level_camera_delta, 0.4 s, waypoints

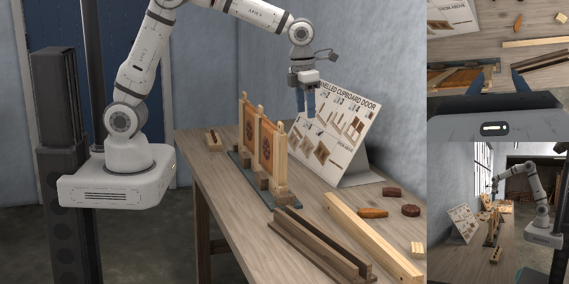R 253 441 1511, 9 100 -1, 24 -3 -97, 62. Base. Camera 739, -1 33 94, 100 2 0

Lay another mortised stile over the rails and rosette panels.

R524518468504553500500 B500500500
